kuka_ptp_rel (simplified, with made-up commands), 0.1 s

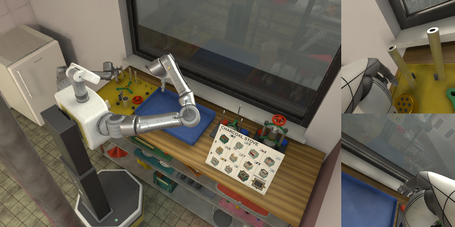R joints 82 66 -41 116 -103 100 -117, 534 -177 1255, 0 0 -100, 100 0 0, 104, tips 9 -10 133, 25 112 135, 6 113 135, -11 113 131. L joints 21 66 -42 95 26 -61 96, 626 547 834, 11 -9 -99, -65 -76 0, 47, tips 11 -7 134, 16 -94 135, 6 -47 80, -11 -44 71. Torso joints 772. Base. Camera -373 -1100 2407, 48 48 -74, 70 -71 -1

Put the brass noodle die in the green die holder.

R: PTP_REL {A1 0.09, A2 -0.02, A3 0.01, A4 -0.08, A5 0.05, A6 0.06, A7 -0.03}
L: PTP_REL {A1 0.06, A2 0.08, A3 -0.99, A4 -0.59, A5 -0.31, A6 0.96, A7 0.68}
